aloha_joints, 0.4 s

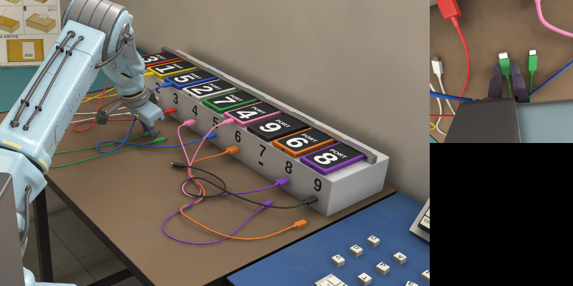R joints 20 56 18 74 -56 50 58, 721 -168 15, 21 -27 -94, -79 -61 0, 15. Torso joints 459. Base. Camera -579 -297 679, 88 -3 -47, 0 -100 6
[0.347, 0.986, 0.308, 1.289, -0.978, 0.874, 1.007, 0.20, 0.459, 0.000, 0.000, 0.000]

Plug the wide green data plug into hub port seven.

[0.357, 0.972, 0.313, 1.285, -0.971, 0.890, 0.981, 0.00, 0.459, 0.000, 0.000, 0.000]
